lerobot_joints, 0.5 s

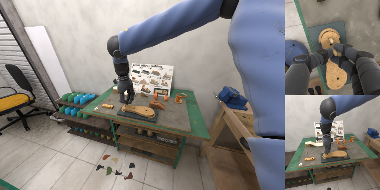R joints 133 17 -118 112 -66 24 -140, 701 -7 107, 15 -6 -99, 76 -63 15, 0, tips 0 -9 176, 15 11 179, -15 5 176. Torso joints 513. Base. Head -9 30. Camera 146 -18 474, 85 -14 -50, -16 -99 0
{"j1.pos": 133.0, "j2.pos": 16.9, "j3.pos": -118.2, "j4.pos": 111.7, "j5.pos": -65.7, "j6.pos": 24.3, "j7.pos": -139.5, "grip.pos": 0, "thumb_x.pos": 0.0, "thumb_y.pos": -8.7, "thumb_z.pos": 176.1, "index_x.pos": 15.2, "index_y.pos": 11.0, "index_z.pos": 178.7, "middle_x.pos": -15.2, "middle_y.pos": 5.0, "middle_z.pos": 175.9, "t1.pos": 513.1, "forward.pos": 0.0, "left.pos": 0.0, "turn_left.pos": 0.0, "pan.pos": -9.4, "tilt.pos": 29.7}

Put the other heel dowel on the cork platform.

{"j1.pos": 132.8, "j2.pos": 16.5, "j3.pos": -118.3, "j4.pos": 111.8, "j5.pos": -65.8, "j6.pos": 23.6, "j7.pos": -139.2, "grip.pos": 0, "thumb_x.pos": 0.0, "thumb_y.pos": 0.4, "thumb_z.pos": 172.1, "index_x.pos": 15.2, "index_y.pos": -2.9, "index_z.pos": 172.8, "middle_x.pos": -15.2, "middle_y.pos": 2.5, "middle_z.pos": 174.8, "t1.pos": 513.0, "forward.pos": 0.0, "left.pos": 0.0, "turn_left.pos": 0.0, "pan.pos": -9.3, "tilt.pos": 29.8}
